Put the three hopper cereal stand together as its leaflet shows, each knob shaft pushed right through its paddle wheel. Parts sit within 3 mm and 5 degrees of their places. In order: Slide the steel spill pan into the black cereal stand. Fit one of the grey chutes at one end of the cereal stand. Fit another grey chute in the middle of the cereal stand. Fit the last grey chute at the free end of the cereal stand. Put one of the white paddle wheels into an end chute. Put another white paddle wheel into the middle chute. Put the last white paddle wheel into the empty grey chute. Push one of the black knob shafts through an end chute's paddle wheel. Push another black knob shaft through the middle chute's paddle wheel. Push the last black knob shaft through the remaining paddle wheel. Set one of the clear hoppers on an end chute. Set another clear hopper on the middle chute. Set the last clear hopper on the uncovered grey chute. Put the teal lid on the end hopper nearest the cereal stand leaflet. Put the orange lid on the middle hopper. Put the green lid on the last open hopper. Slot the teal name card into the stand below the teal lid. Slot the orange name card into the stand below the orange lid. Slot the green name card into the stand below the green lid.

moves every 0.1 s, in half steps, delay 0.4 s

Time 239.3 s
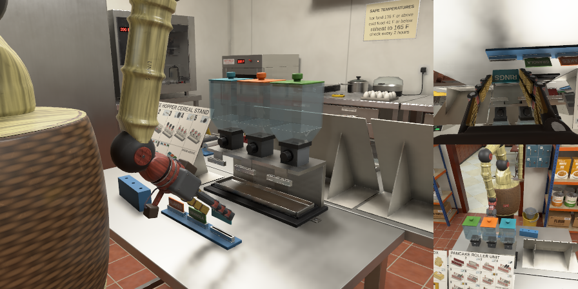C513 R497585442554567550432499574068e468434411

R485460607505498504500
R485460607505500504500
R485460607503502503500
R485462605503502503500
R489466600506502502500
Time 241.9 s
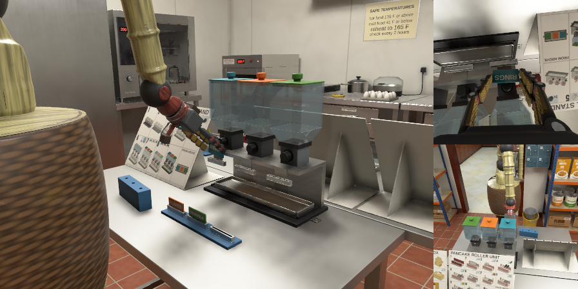C513 R495565510551567554433492574068e443419444

R497508497
R501506498
R501506498
R501504498
R501500498
R503500499
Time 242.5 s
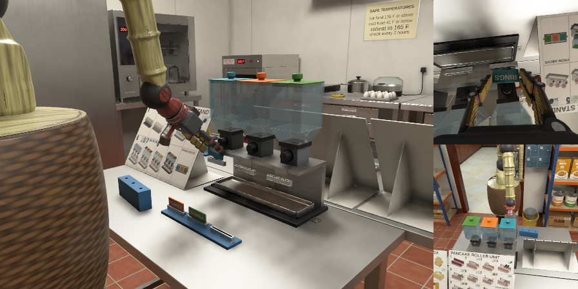C513 R495567510550568554433491574068e444420444

hold
R503496499
R501496496
R502498494
hold
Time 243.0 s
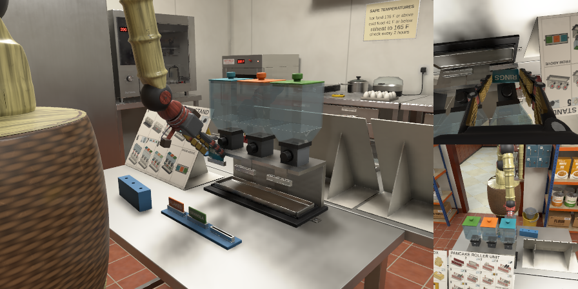C513 R495568510550568554433491574068e444421445

R502500494
R502500494497498497500
R502500494494498494500
R501500498492500493500
R500502500492502493500
R498504499496500494500
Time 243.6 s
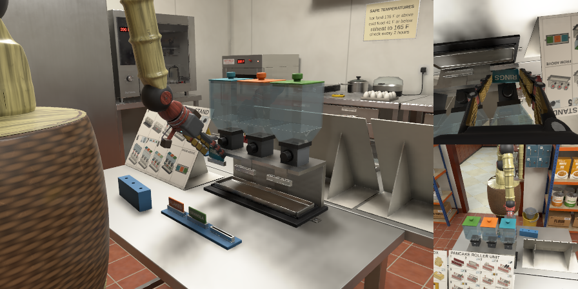C513 R495569510550568554433491574068e444421445

R499506497499500497500
R499504497
R501502498
hold
hold
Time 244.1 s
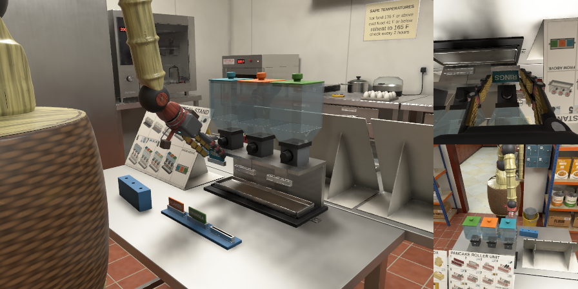C513 R495570510554568550432499574068e443422448

R501496498500500500500
hold
hold
hold
R501498498500500500511
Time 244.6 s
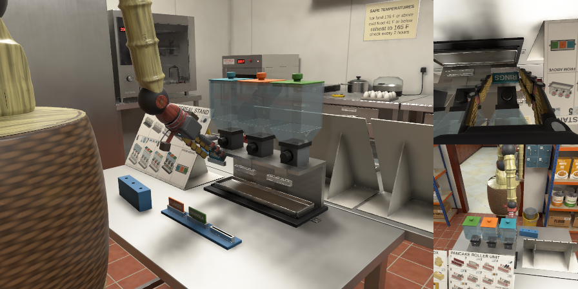C513 R495571510554568550432499574068e443424448

hold
hold
hold
hold
hold
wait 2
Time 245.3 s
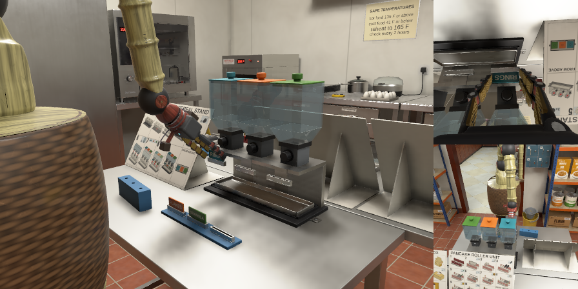C513 R495571510554568550432499573069e443423448

hold
hold
R494494492
R486490485498500499500
R477486475
R467488466499502497503
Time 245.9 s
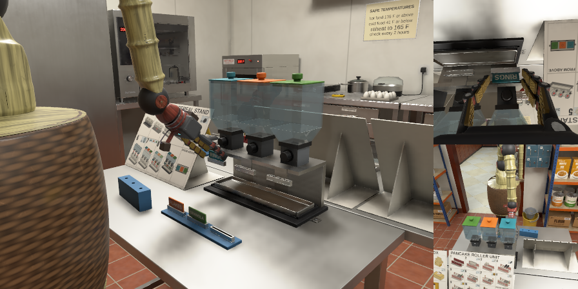C513 R495571510554568550432499573080e443423448

R459500452501502498500
R453518440503500497500
R448534429506500496500
R445546424506500494500
R444548424506500494500
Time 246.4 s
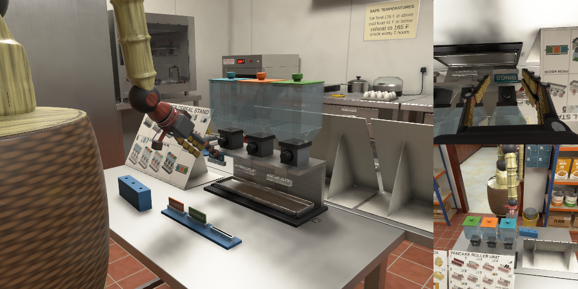C513 R489569505555568549433501574080e440421447

R444550422506500494500
R445548426506500494500
R451548433506500494500
R466536452
R481526470503500499500
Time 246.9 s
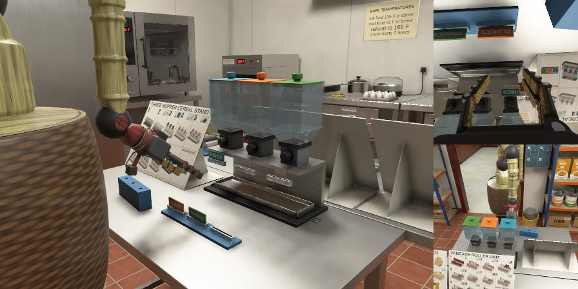C513 R475579487558563552433500574083e435429448

R494512487503500499500
hold
hold
hold
hold
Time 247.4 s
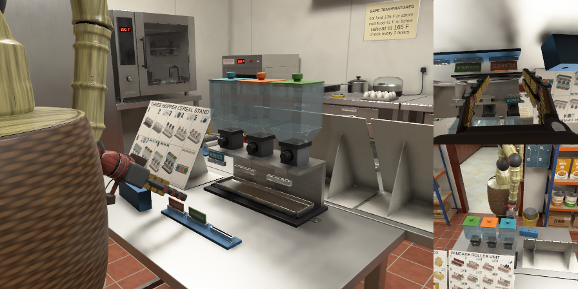C513 R466589474560559554433500574082e430445451

R501502498500498500500
R503510497500496500496
R504518495
R503524497
R501522496
R501514496
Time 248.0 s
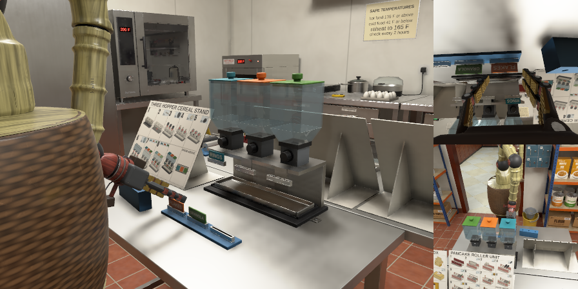C513 R466590474560558555432500574083e430446451

R499504496
hold
R499498497500498500481
R501498498
hold
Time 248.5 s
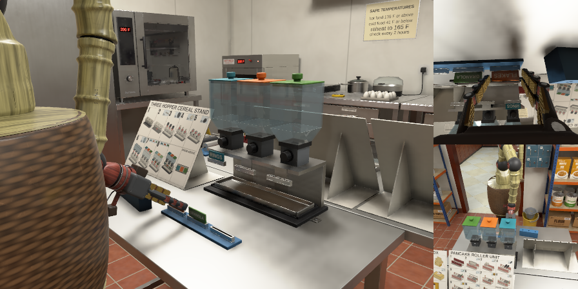C513 R467596474559558555431500573079e432452452

hold
hold
hold
hold
hold
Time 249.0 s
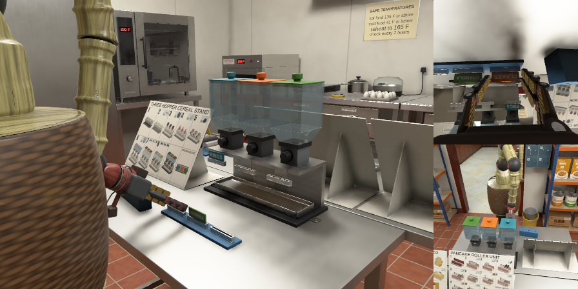C513 R466596474559558556431500572075e432453451

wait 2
R501486498
R501472498
R507452498
R517438499502502501500
R544432507503504503500
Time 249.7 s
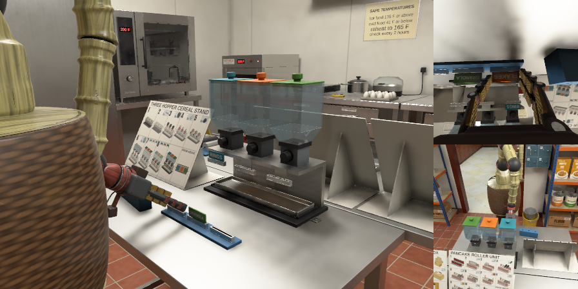C513 R466596474559558556431500572068e432453451

R572434512503504503500
R595440513503504503500
R603442514503502503500
R606444517505502504500
R604444516505502504500
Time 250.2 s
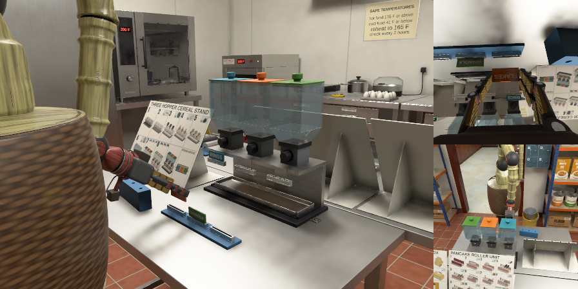C513 R470584475559559556432499573068e435440447

R600448517505502504500
R593454519506500502500
R574474523
R556492528
R536502525
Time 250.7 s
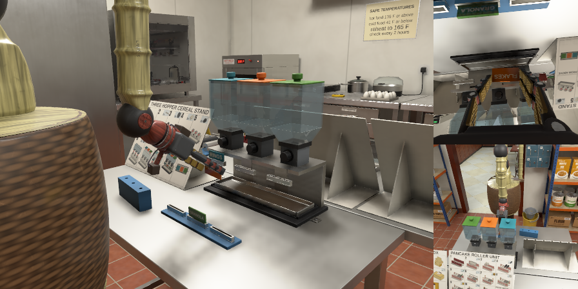C513 R496570479557559557433494574068e452425434

R521502518500500500500
R508498507
R500496500
hold
hold
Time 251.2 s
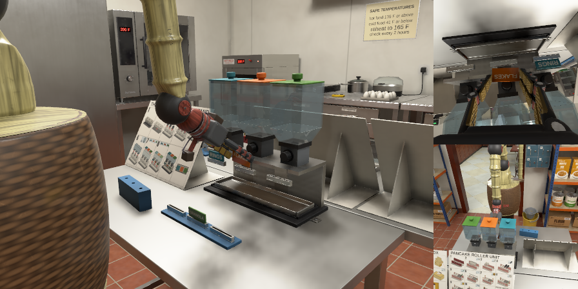C513 R514565486557558558433491574068e459422430

hold
hold
R498498499
R497498501
hold
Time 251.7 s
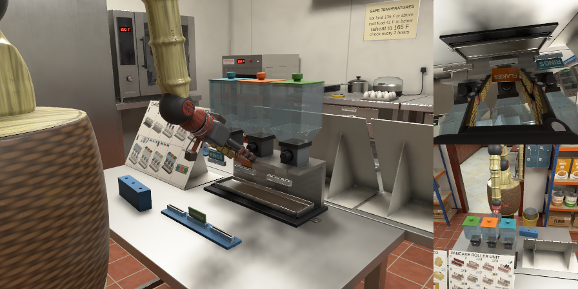C513 R516566487557558558433491574068e459423430

R498496499
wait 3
R501500498
R501502496
R501504496503500499500
R501504498
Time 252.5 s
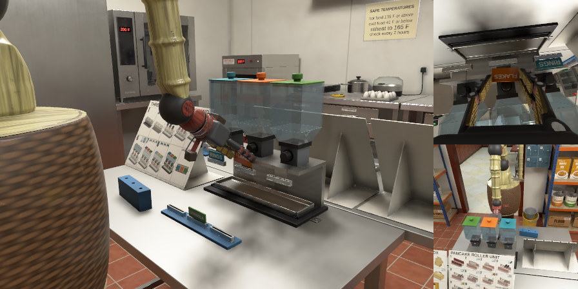C513 R515566487557558558433491574068e459423431

R500506500
R500504500
hold
R500498500
hold
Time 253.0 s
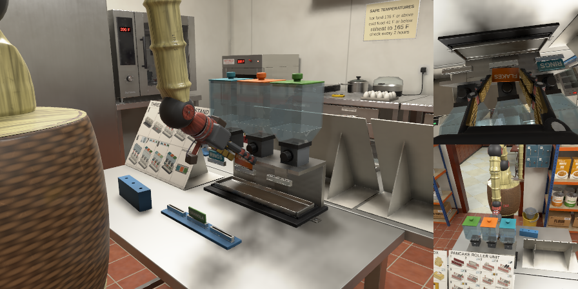C513 R516567487557557559433491574068e460425431

hold
R501500498
R501500496
R502502494
R502502494498500499500
R502504494494500498500
R501506496493500496500
R499506497492500493500
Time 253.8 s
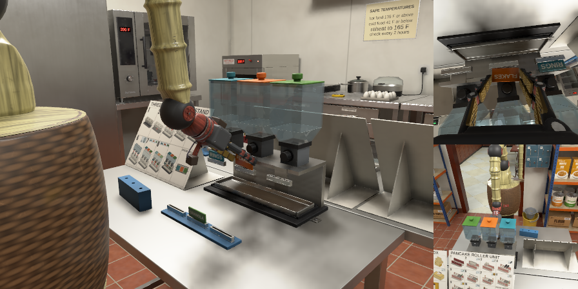C513 R516568487557557559433491573068e461426431

R497508497492500493500
R496510499
R496512499
R499514497
R501498498500500500500
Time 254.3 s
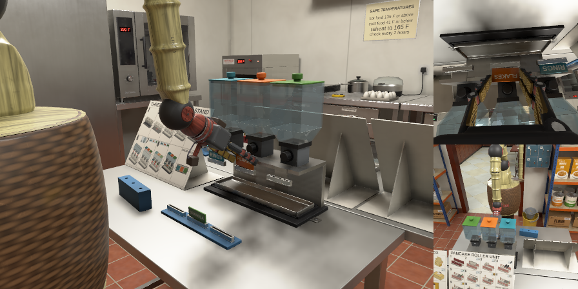C513 R516568487559557557432497573068e460426433

R499490496500500500500
R499486496
hold
hold
hold
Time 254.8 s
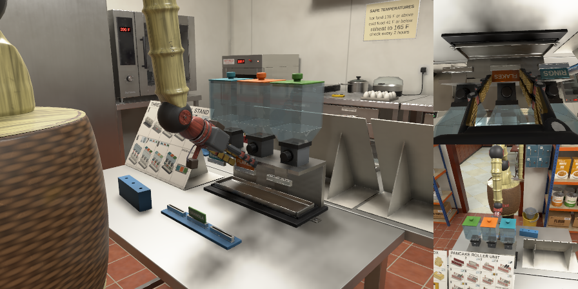C513 R516570488560557556432501573068e460428434

R499492496499502502500
R499488496
R497482497502500505500
R495480496506500508500
R497482497509502510500
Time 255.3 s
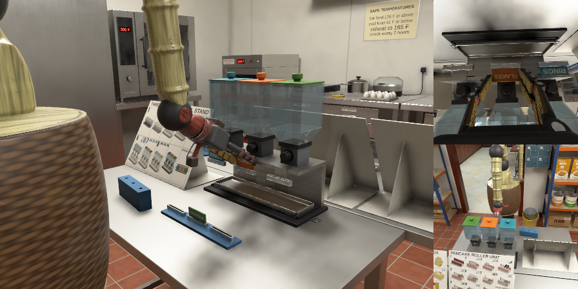C513 R516569487560557556432500573068e459427433

R499486497508502507500
R500492500505500504500
hold
hold
hold
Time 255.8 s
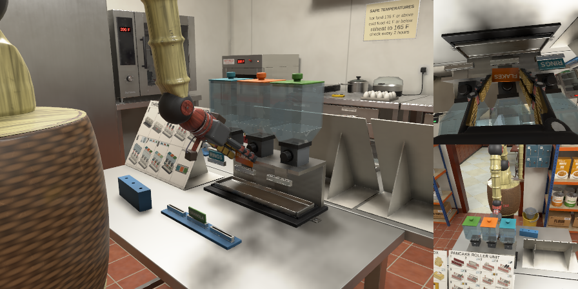C513 R516565487558558557433493574068e459423431

hold
R498500499
R498504499503500499500
R498506499503500497500
R498508499503500497500
R498508499
R498508499501500498500
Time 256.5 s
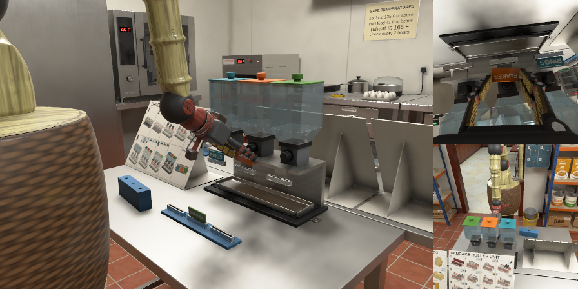C513 R516565487557558558433491574068e459423430

R498506499
R498504499
R500502500
R502502501
R504502501
